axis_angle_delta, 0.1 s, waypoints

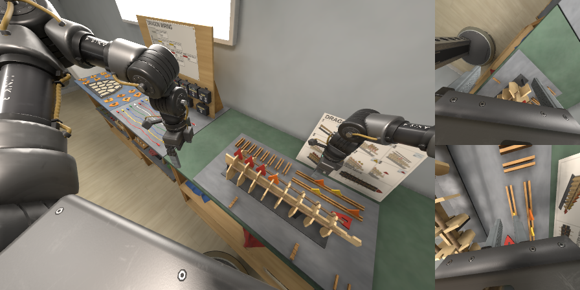R 605 -271 161, -1 0 -100, 94 -34 -1, 24. L 401 260 323, 0 0 -100, 99 16 0, 110. Base. Camera 125 26 729, 63 23 -74, 34 -94 0

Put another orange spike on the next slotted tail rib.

right position: 4.9 -7.9 -5.8; rotation: 0.10 -0.71 -0.69 0.9
left position: 0.0 0.1 0.0; rotation: -0.38 -0.86 -0.33 0.3
base: 0.0 0.0 0.0
